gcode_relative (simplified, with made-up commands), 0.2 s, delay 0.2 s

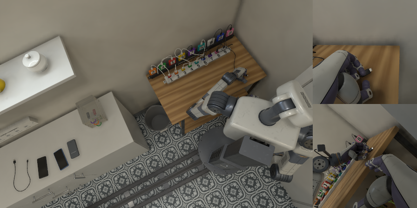R 292 12 841, -3 100 2, 100 3 1, 96, tips 15 -12 123, 21 106 124, 4 106 125, -13 107 122, -28 104 102. L 484 108 825, 16 -45 -88, -98 5 -20, 4, tips 18 -33 107, 18 -60 108, 6 -43 74, -10 -40 66, -22 -39 60. Base. Camera -323 255 2256, 23 25 -94, 42 -90 -13

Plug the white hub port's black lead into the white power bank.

T2 G91 G1 X4.0 Y-0.1 Z-2.8 A0.0 B0.0 C0.0 S3.5
